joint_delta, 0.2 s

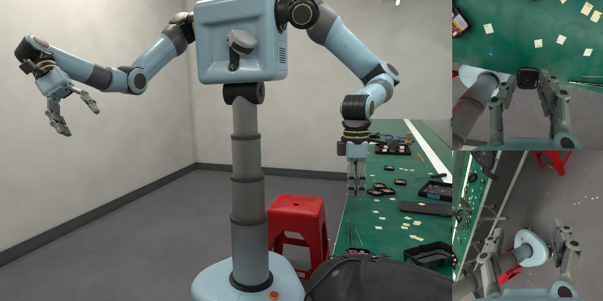R joints 50 10 60 47 -106 157, 616 -184 288, 4 63 -78, 53 -67 -52, 76. L joints -23 44 110 40 -82 -65, 258 425 53, -1 0 -100, 98 20 -1, 36. Torso joints 538. Camera 1142 469 354, -88 -43 -20, -43 90 -5

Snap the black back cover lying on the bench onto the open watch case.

R501500497500501499500 L534477489477473494491
